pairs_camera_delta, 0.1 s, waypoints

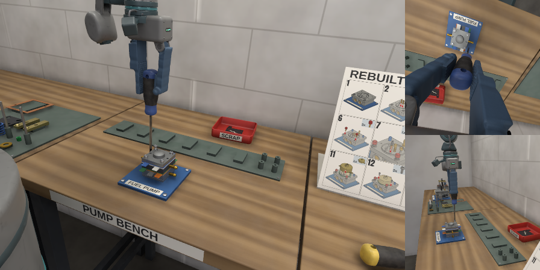R -129 -104 589, -6 90 43, -92 -22 32, 31. Base. Camera 372, 7 -90 -43

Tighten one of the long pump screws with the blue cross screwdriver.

position x=+5 y=-19 z=-12 rotation rx=-0.3 ry=-0.2 rz=-0.5 grip=-8 | base forward=+0 left=+0 turn_left=+0.0
